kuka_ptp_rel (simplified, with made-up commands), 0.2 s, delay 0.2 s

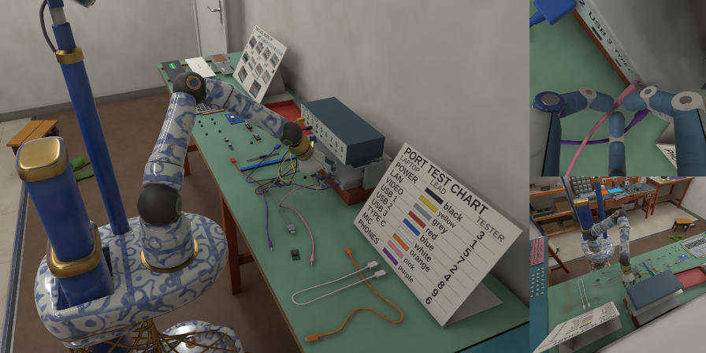R joints -62 50 -61 108 81 30 20, 619 139 864, 53 2 -85, 36 -91 21, 12, tips 0 -14 132, 13 8 133, -13 6 131. Torso joints 474. Base. Camera 26 -916 1722, 27 77 -57, 94 -35 -3

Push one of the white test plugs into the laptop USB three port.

PTP_REL {A1 -2.36, A2 -1.96, A3 -2.59, A4 1.01, A5 -3.29, A6 0.92, A7 2.31}
GRIP(16.3)
SET_middle({middle_x 1.6, middle_y 0.2, middle_z 0.7})
